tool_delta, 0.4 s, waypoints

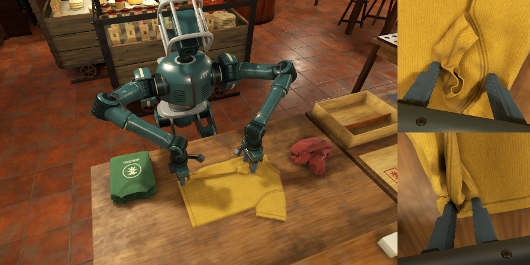R -90 874 639, 0 100 0, 30 0 -95, 22. L 209 874 717, 0 100 -1, -32 1 95, 60. Base. Camera 1691, -1 68 73, 100 2 0

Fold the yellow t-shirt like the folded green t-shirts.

R500487502 L500513502500500500501 B501500500
